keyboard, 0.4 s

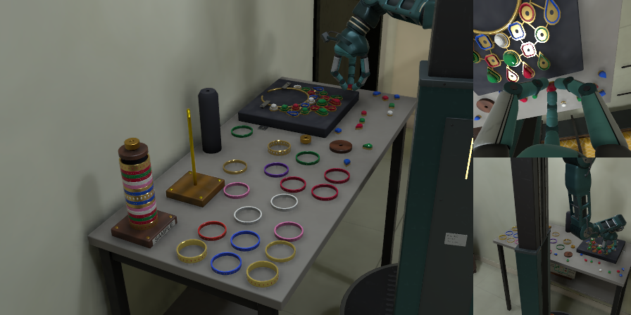R 292 661 1565, 0 100 1, 96 -1 27, 13, tips 0 -16 152, 12 7 152, -14 8 152. Base. Camera 739, -2 49 87, 100 5 0

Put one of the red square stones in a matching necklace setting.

> a61 f2 w6 q1 x13
